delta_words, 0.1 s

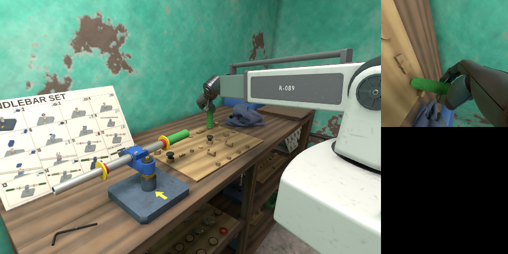R 101 318 1078, 47 71 53, -75 0 67, 25, tips 15 27 121, 24 67 122, 6 67 122, -8 29 70, -16 30 60. Base. Camera 433, 1 36 93, 100 -2 0

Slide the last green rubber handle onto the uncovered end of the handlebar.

R up 24 tipaway 0 close 15t502519494i499492498m500492497r500499497l500500499 B500500500
